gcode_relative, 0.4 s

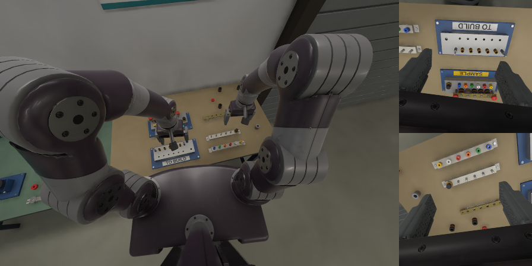R 352 -208 301, 0 0 -100, 0 100 0, 94. L 274 84 309, 0 0 -100, 0 100 0, 94. Base. Camera 2 4 874, 46 -5 -88, -9 -100 1

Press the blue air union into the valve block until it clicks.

T1 G91 G1 X1.9 Y-5.0 Z-1.5 A0.1 B0.1 C0.0 S94.0
T2 G91 G1 X1.9 Y-5.1 Z-0.1 A0.1 B0.1 C0.0 S94.0
M100 (base) 0.0 -0.7 0.0
